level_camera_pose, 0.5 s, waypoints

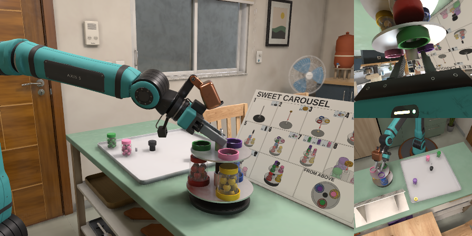R 113 224 719, 82 57 -6, 7 0 100, 42. Camera 400, 0 23 97, 100 0 0
R528556430582557494507500600042

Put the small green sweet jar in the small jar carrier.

R499549451581558508489500599042
